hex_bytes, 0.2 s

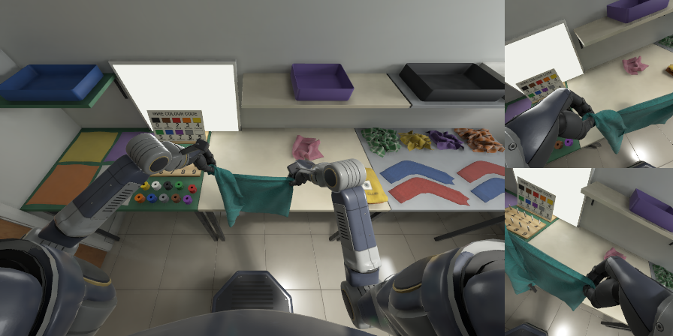R 137 552 322, -26 96 -8, 0 8 100, 0, tips 17 47 121, 21 59 126, 4 55 124, -13 53 122, -28 54 109. L -135 503 346, 34 94 -8, 1 -9 -100, 0, tips 15 -48 121, 21 -61 126, 4 -59 124, -12 -54 122, -28 -57 109. Base. Head 0 55. Camera 1641, 0 82 57, 100 0 0

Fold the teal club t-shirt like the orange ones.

7FB80782C800800800FFF8008008008008008008008008008008008008008008007EB7F882A800800800FFF800800800800800800800800800800800800800800800800800800800800
